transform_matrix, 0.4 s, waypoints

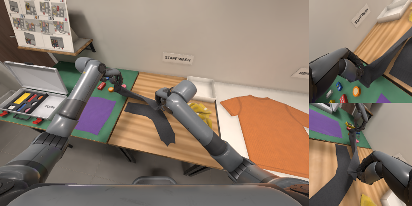R 503 -36 927, 3 2 -100, 84 55 4, 0, tips 17 46 120, 25 58 124, 6 57 124, -13 52 121. L 660 230 928, 3 -2 -100, -81 59 -4, 0, tips 18 -46 120, 25 -60 124, 6 -60 124, -13 -55 121. Base. Head 0 53. Camera 125 0 1435, 61 0 -80, 0 -100 0
right matrix: -0.549 0.835 0.031 0.503 0.836 0.549 0.019 -0.036 -0.001 0.036 -0.999 0.927; gripper: 0.000; thumb: 0.017 0.046 0.120; index: 0.025 0.058 0.124; middle: 0.006 0.057 0.124; ring: -0.013 0.052 0.121
left matrix: -0.589 -0.808 0.031 0.660 -0.808 0.588 -0.019 0.230 -0.003 -0.037 -0.999 0.928; gripper: 0.000; thumb: 0.018 -0.046 0.120; index: 0.025 -0.060 0.124; middle: 0.006 -0.060 0.124; ring: -0.013 -0.055 0.121
base: 0.000 0.000 0.000
head: 0.000 0.920

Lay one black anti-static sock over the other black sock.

right matrix: -0.367 0.926 0.086 0.418 0.930 0.365 0.037 -0.115 0.003 0.094 -0.996 0.903; thumb: 0.021 0.068 0.108; index: 0.023 0.040 0.116; middle: 0.006 0.048 0.120
left matrix: -0.736 -0.673 0.067 0.623 -0.677 0.733 -0.071 0.115 -0.001 -0.097 -0.995 0.904; thumb: 0.021 -0.066 0.109; index: 0.023 -0.041 0.116; middle: 0.006 -0.051 0.120
base: 0.000 0.000 -0.001
